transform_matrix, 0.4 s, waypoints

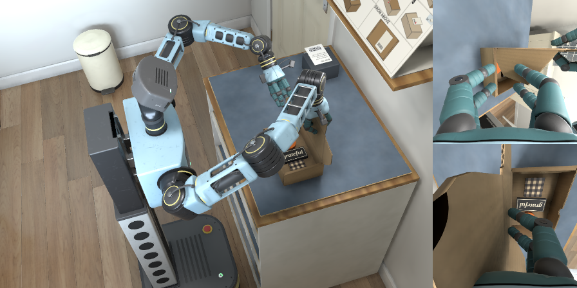R 570 -38 191, 14 0 -99, -99 1 -14, 8, tips 18 -12 131, 19 12 131, -19 13 131, -19 -12 131. L 519 130 160, 17 -70 -70, 0 -71 71, 29, tips 19 22 131, 19 -23 131, -19 -23 131, -19 23 131. Base. Camera 93 -966 1422, 9 61 -78, 96 -26 -10
right matrix: -0.007 -0.991 0.137 0.570 -1.000 0.007 0.000 -0.038 -0.001 -0.137 -0.991 0.191; gripper: 0.008; thumb: 0.018 -0.012 0.131; index: 0.019 0.012 0.131; middle: -0.019 0.013 0.131; ring: -0.019 -0.012 0.131
left matrix: 0.986 -0.001 0.168 0.519 0.118 -0.707 -0.697 0.130 0.120 0.707 -0.697 0.160; gripper: 0.029; thumb: 0.019 0.022 0.131; index: 0.019 -0.023 0.131; middle: -0.019 -0.023 0.131; ring: -0.019 0.023 0.131
base: 0.000 0.000 0.000

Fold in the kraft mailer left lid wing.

right matrix: -0.007 -0.991 0.132 0.571 -1.000 0.007 -0.003 -0.039 0.002 -0.132 -0.991 0.187; middle: -0.019 0.012 0.131
left matrix: 0.987 -0.004 0.162 0.513 0.112 -0.706 -0.699 0.073 0.117 0.708 -0.697 0.160; thumb: 0.018 0.023 0.130
base: 0.000 0.000 0.001
